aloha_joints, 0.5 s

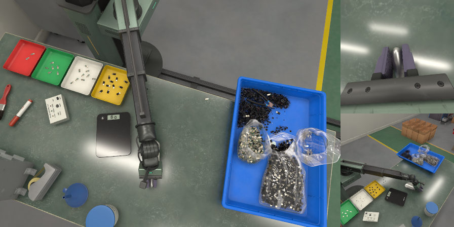R joints 58 200 194 -11 -47 -164, 518 -792 35, 25 -66 -71, -94 -35 0, 21. Torso joints 445. Base. Camera 590 -737 992, -11 27 -96, 93 36 -1
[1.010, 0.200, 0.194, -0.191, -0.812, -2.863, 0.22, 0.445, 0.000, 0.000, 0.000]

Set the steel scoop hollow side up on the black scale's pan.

[1.010, 0.200, 0.194, -0.194, -0.809, -2.861, 0.00, 0.478, 0.000, 0.000, 0.000]
